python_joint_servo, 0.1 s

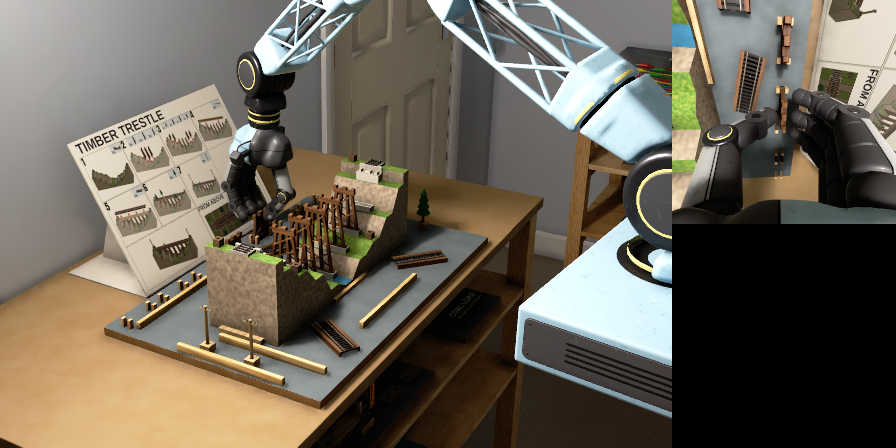R joints 1 55 -10 75 13 46 -22, 892 -89 81, 9 1 -100, 99 13 9, 18, tips 0 -22 176, 30 19 178, 0 19 178, -30 19 178. Torso joints 583. Base. Camera -278 1166 834, 56 -72 -42, -79 -61 -1
arm.servo_j([0.013, 0.955, -0.173, 1.317, 0.228, 0.802, -0.391])
arm.gripper.move(0.018)
arm.move_thumb(0.000, -0.022, 0.176)
arm.move_index(0.030, 0.019, 0.178)
arm.move_middle(0.000, 0.019, 0.178)
arm.move_ring(-0.030, 0.019, 0.178)
torso.move(0.583)
base.move(0.000, 0.000, 0.000)

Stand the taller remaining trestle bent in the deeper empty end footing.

arm.servo_j([0.014, 0.953, -0.173, 1.319, 0.228, 0.801, -0.392])
arm.gripper.move(0.013)
arm.move_thumb(0.000, -0.018, 0.176)
arm.move_index(0.030, 0.015, 0.178)
arm.move_middle(0.000, 0.016, 0.178)
arm.move_ring(-0.030, 0.015, 0.178)
